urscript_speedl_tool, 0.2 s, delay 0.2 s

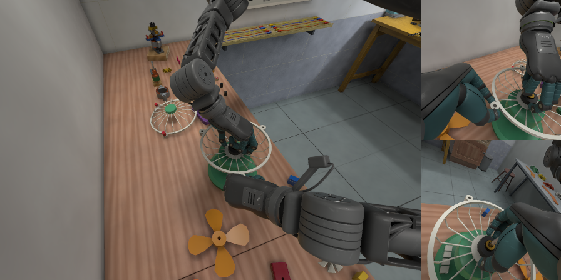R 62 427 339, 0 100 1, 94 1 -34, 45, tips 15 16 124, 24 76 125, 6 77 126, -10 41 62. L 68 414 230, 8 77 64, 99 0 -12, 4, tips 16 -32 124, 16 -59 125, 7 -44 63, -10 -43 56. Base. Camera 560, -1 76 64, 100 1 0

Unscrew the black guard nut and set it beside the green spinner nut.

speedl(in_tool([0.003, 0.002, -0.001, 0.00, 0.01, 1.90]), a=5) # right
rq_move(137) # right
set_thumb([0.000, 0.000, 0.000]) # right
set_index([0.000, 0.000, 0.000]) # right
set_middle([0.000, 0.000, 0.000]) # right
set_ring([0.000, 0.000, 0.000]) # right
speedl(in_tool([0.000, 0.000, 0.000, 0.00, 0.00, 0.00]), a=5) # left
rq_move(255) # left
set_thumb([0.000, 0.000, 0.000]) # left
set_index([0.000, 0.000, 0.000]) # left
set_middle([0.000, 0.000, 0.000]) # left
set_ring([0.000, 0.000, 0.000]) # left
set_base([0.000, 0.000, 0.00])
